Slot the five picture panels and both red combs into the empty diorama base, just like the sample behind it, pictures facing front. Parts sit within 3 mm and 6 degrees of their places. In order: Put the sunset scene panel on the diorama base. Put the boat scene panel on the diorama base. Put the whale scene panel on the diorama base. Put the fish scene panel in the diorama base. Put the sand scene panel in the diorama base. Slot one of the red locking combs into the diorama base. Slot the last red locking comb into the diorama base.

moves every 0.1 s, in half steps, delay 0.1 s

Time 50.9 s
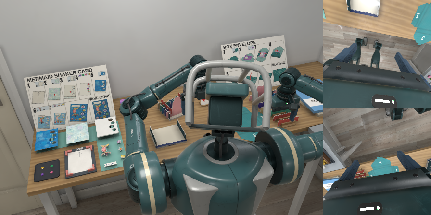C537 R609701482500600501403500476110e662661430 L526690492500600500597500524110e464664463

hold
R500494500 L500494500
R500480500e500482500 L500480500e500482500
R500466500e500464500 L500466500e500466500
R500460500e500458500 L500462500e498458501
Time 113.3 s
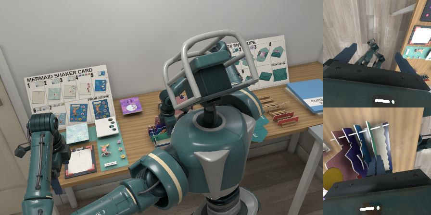C537 R496744517500600500530500405002e554647539 L412681399500600500490500599110e424660333

R500500500500500500510
R500500500500500500507
hold
hold
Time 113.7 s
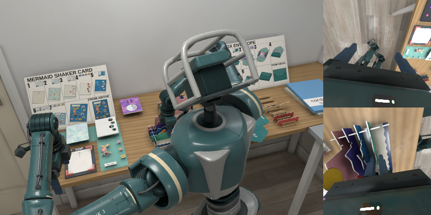C537 R496744517500600500530500405007e554647539 L412682399500600500490500599110e424660333

R500494500
R500484500
R500462500
R502436499
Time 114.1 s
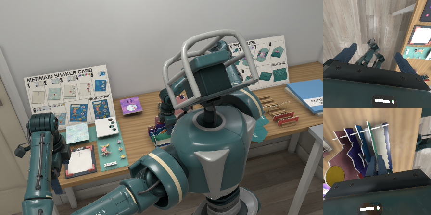C537 R496740517500600500530500405007e556645539 L412682399500600500490500599110e424660333

R502414499
R502400499
R519406505500500500513
R550428517
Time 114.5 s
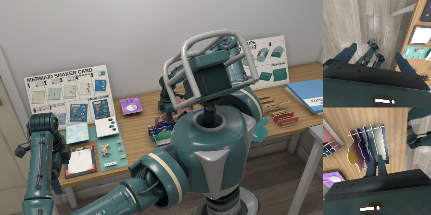C537 R498720517499600500530500405008e565636536 L411682399500600500490500599110e424660333

R578458531
R596488537e619542493
R601506538499500498500e623564488
R604512539e619578477
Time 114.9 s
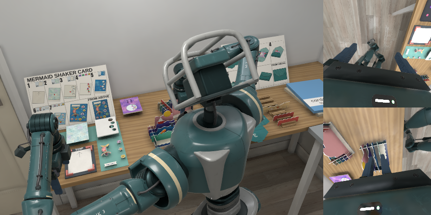C537 R517715524499600500530500405020e590643534 L412682399500600500490500599110e424660333

R606512538e619598465
R605510536
R605512536
R605512536
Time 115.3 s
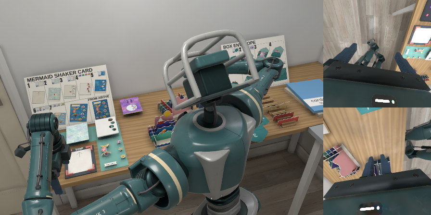C537 R539716532498600500530501405020e614669524 L412682399500600500490500599110e424660333

R603512537498502497500e552616430
R605512536e544578428
R606512538e542546429
R606510538e535534433
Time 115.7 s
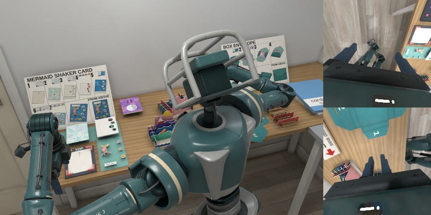C537 R561719540499600499529500404020e624689508 L412682399500600500490500599110e424660333

R606510538e533522437
R606510538e529504446
R606510538e522504455
R604510539502502499500e515508461
